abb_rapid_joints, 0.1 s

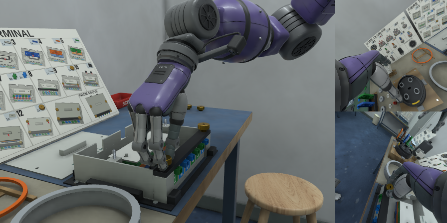R joints 47 29 -63 110 52 -62 -16, 335 36 70, -1 -1 -100, 18 98 -1, 15, tips 14 31 124, 24 61 125, 7 61 125, -10 42 56. L joints 64 91 -57 125 62 -54 43, 412 353 255, 0 0 -100, -100 0 0, 96, tips 15 12 123, 21 -106 124, 4 -106 125, -13 -107 122. Torso joints 509. Base. Camera 156 400 245, 41 -88 -25, -91 -42 -1
T_ROB_R: MoveAbsJ [46.6,29.1,-63.2,110.2,51.6,-62.5,-15.8], vmax, fine, tool0;
T_ROB_R: g_MoveTo 14.7;
T_ROB_R: Set_thumb [14.0,31.5,124.3];
T_ROB_R: Set_index [24.4,61.4,125.4];
T_ROB_R: Set_middle [6.7,61.0,124.6];
T_ROB_R: Set_ring [-9.9,42.4,55.8];
T_ROB_L: MoveAbsJ [64.3,91.0,-57.0,124.9,62.0,-54.5,43.3], vmax, fine, tool0;
T_ROB_L: g_MoveTo 96.0;
T_ROB_L: Set_thumb [15.0,12.0,123.1];
T_ROB_L: Set_index [21.1,-105.7,124.2];
T_ROB_L: Set_middle [3.9,-106.2,125.3];
T_ROB_L: Set_ring [-12.6,-106.9,121.5];
Set_torso [509.4];
Set_base [0.0,0.0,0.0];

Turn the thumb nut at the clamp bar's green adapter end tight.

T_ROB_R: MoveAbsJ [35.1,25.6,-58.2,118.0,22.5,-69.7,16.2], vmax, fine, tool0;
T_ROB_R: g_MoveTo 0.4;
T_ROB_R: Set_thumb [17.4,44.5,120.4];
T_ROB_R: Set_index [22.7,53.5,122.7];
T_ROB_R: Set_middle [6.5,56.5,122.8];
T_ROB_R: Set_ring [-9.9,43.4,55.6];
T_ROB_L: MoveAbsJ [64.2,91.0,-57.1,124.8,61.9,-54.5,43.3], vmax, fine, tool0;
Set_base [0.0,-0.2,0.0];
